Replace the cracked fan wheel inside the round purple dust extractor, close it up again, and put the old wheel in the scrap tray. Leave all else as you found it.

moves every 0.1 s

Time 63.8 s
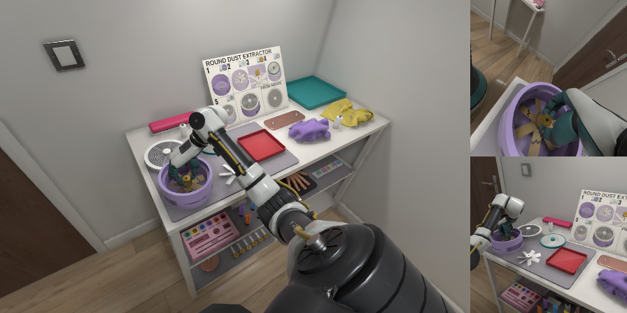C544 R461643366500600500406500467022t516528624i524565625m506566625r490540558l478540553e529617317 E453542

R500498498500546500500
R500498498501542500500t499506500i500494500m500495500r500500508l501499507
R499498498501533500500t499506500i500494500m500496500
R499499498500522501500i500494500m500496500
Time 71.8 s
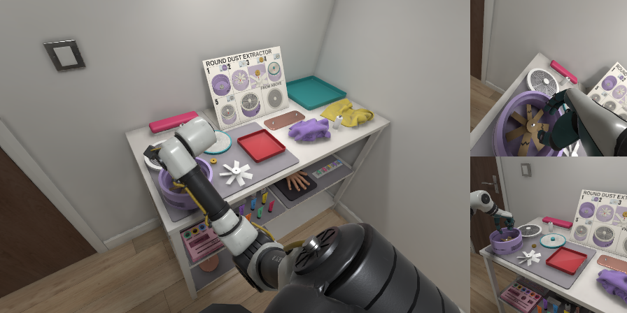C544 R462631367500600500455500589039t515520624i523574626m506573625r490540566l479539559e514630296 E453542

R498503497
R499500498
hold
hold
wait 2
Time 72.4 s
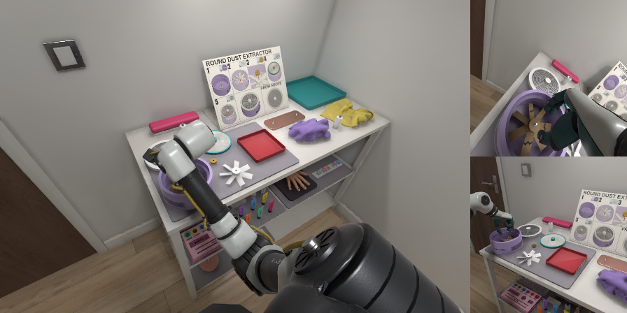C544 R461632366500600500455500589039t515520624i523574626m506573625r490540566l479539559e513631295 E453542

R500506498
R500514498
R500523497
R500525498
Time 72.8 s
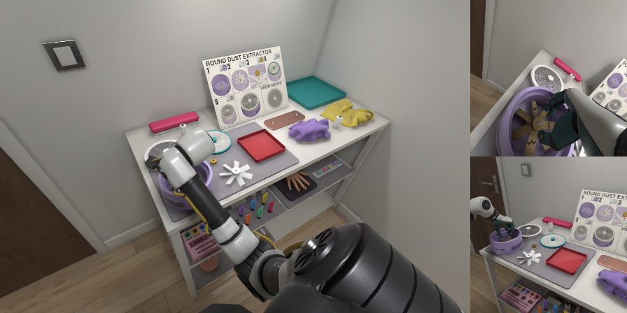C544 R461639366500600500455500589039t515520624i523574626m506573625r490540566l479539559e515632293 E453542

R500523498
R500517499
R500510499
R500505499t500506500i500494500m500494500
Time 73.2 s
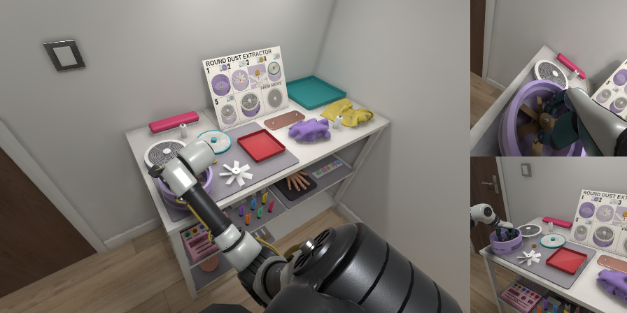C544 R461645366500600500455500589038t515520624i523573626m506573625r490540566l479539559e517634289 E453542

R500501498501498500500t500512500i500488500m500488500
R500499498500497500500t500512500i500488500
Rt500505499i500497499m500498499
R500499499500499500500t501511496i499495497m500496497r500500497l500501498
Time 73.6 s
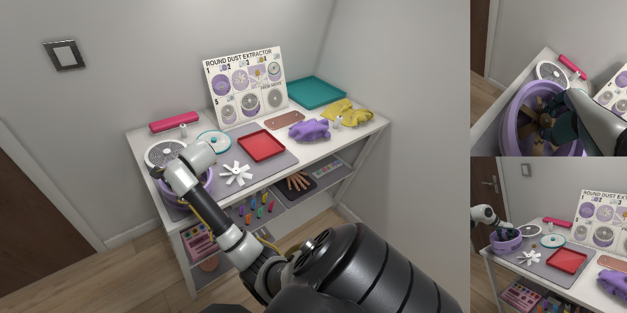C544 R461646366500600500453500588026t515527625i524567626m506567626r490540566l479539559e518634290 E453542

Rt502518494i498492497m500493496l501500497
Rt502519494i499491497r500500497
Ri499489497m499491497r500500497l501500498
Rr500500497l500500498
